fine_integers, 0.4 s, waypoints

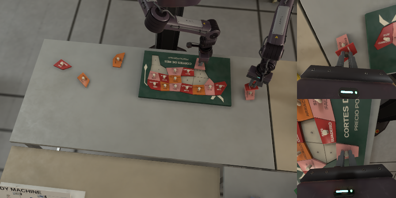R 340 134 42, 0 0 -100, -99 11 0, 12. L 521 381 84, 0 0 -100, -48 -88 0, 12. Base. Camera 1201 -224 1345, -44 3 -90, 6 100 1
34022,13415,4183,20935,-23398,2,1212,52086,38142,8432,30404,-7811,12,1236,0,0,0

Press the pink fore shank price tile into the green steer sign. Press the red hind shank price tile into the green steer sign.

34022,13415,2783,21019,-23351,5,35,52092,38148,8380,30411,-7824,65,36,-19,24,1
